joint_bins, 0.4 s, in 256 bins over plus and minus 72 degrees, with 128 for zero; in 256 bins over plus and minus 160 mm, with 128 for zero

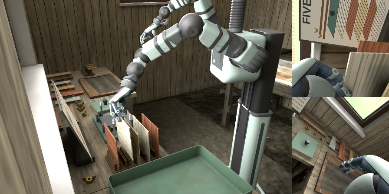R joints 157 -15 -62 117 -60 -17 -10, 437 -353 361, 0 0 -100, 100 0 0, 81, tips 13 -11 103, 20 89 104, 5 90 105, -9 34 56. L joints 123 6 21 77 57 -3 -16, 616 322 198, -16 48 -86, -93 -36 -3, 0, tips 13 -35 104, 21 -44 105, 5 -44 105, -9 -35 48. Torso joints 749. Base. Camera 569 1078 611, -6 -92 -40, -100 8 -3

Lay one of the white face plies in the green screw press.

128 128 128 128 128 128 128 255 128 128 128 128 128 128 128 128 128 128 128 128 147 126 129 123 134 110 118 0 128 128 128 128 128 128 128 128 128 128 128 128 128 128 128 128
